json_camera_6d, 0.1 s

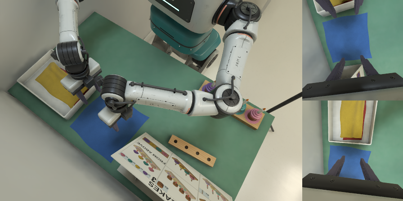R -240 -22 752, -6 42 90, 64 -68 36, 62. L -110 80 713, -6 42 90, 64 -68 36, 62. Base. Camera 1590, 0 -37 -93
{"right": {"position": [-0.240, -0.022, 0.752], "rotation": [-0.770, -0.596, 0.227, 0.635, -0.683, 0.360], "gripper": 0.062}, "left": {"position": [-0.110, 0.080, 0.713], "rotation": [-0.768, -0.598, 0.230, 0.638, -0.682, 0.358], "gripper": 0.062}, "base": [0.000, 0.000, 0.000]}

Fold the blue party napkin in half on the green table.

{"right": {"position": [-0.241, -0.001, 0.766], "rotation": [-0.775, -0.590, 0.224, 0.630, -0.699, 0.338], "gripper": 0.062}, "left": {"position": [-0.109, 0.099, 0.727], "rotation": [-0.773, -0.592, 0.227, 0.633, -0.695, 0.341], "gripper": 0.062}, "base": [0.000, 0.000, 0.000]}
